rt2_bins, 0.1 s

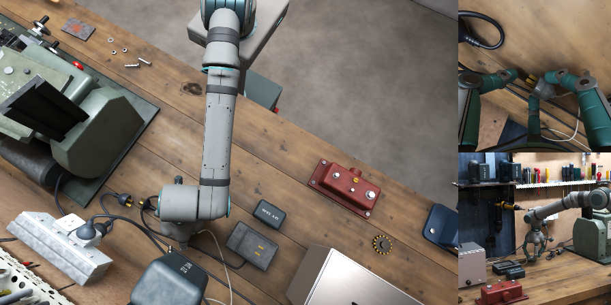R 276 -725 33, -1 -22 -98, 99 16 -5, 51, tips 0 -43 179, 28 15 181, -28 15 180. Camera 394 -645 867, -14 23 -96, 85 53 0

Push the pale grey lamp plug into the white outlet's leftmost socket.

0 127 130 128 128 128 141 205 128 128 128 125 127 127 131 126 127
